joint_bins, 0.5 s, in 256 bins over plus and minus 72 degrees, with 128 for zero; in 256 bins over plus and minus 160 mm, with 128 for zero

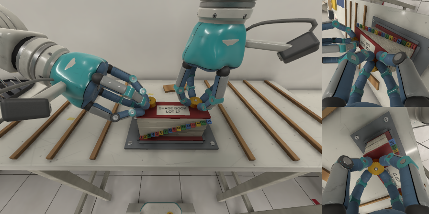R joints 64 30 -62 118 -107 102 169, 331 -74 95, 0 1 -100, -27 96 1, 22, tips 0 -16 122, 17 0 122, 0 19 123, -18 0 122. L joints 50 56 -72 129 -105 29 -140, 311 38 97, 1 -83 -56, -83 31 -47, 8, tips 0 11 123, 11 0 123, 0 -11 123, -11 0 123. Torso joints 485. Base. Head 0 43. Camera 159 0 234, 73 0 -68, 0 -100 0

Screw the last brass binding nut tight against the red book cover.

138 140 128 134 142 124 123 67 128 120 130 136 128 131 128 137 129 119 128 130 132 130 131 132 131 130 132 0 128 128 128 128 128 128 128 127 127 128 128 128 128 128 128 128 128 128
